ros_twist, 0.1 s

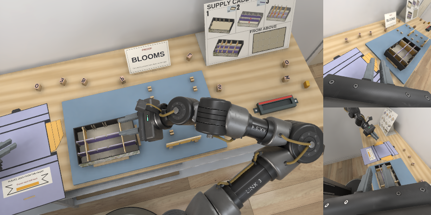R 392 -212 1238, 26 78 -57, 97 -23 13, 26. L 528 188 1038, 47 -67 -57, -82 -57 0, 14. Base. Camera 96 -232 2072, 35 -12 -93, -32 -95 -1

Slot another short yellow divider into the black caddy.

right_twist: {linear: {x: -0.002, y: -0.163, z: -0.221}, angular: {x: 0.01, y: 0.09, z: 0.26}}
right_gripper: {position: 0.026}
left_twist: {linear: {x: 0.000, y: 0.000, z: 0.000}, angular: {x: 0.00, y: 0.00, z: 0.00}}
left_gripper: {position: 0.014}
cmd_vel: {linear: {x: 0.000, y: 0.000}, angular: {z: 0.00}}
